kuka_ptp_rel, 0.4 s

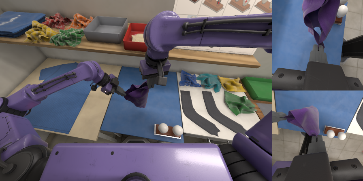R joints 145 31 67 116 -15 -97 87, 358 -63 372, 0 -1 -100, 24 -97 1, 2. L joints 74 61 108 127 -51 -78 -14, 386 74 247, -7 -60 -79, -99 13 0, 2. Torso joints 753. Base. Head 0 57. Camera 120 0 695, 54 0 -84, 0 -100 0

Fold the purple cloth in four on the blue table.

R: PTP_REL {A1 -5.67, A2 0.98, A3 3.97, A4 3.41, A5 -4.46, A6 0.25, A7 -9.98}
R: GRIP(3.9)
L: PTP_REL {A1 4.09, A2 1.18, A3 0.07, A4 1.90, A5 3.17, A6 -10.71, A7 6.64}
L: GRIP(2.9)
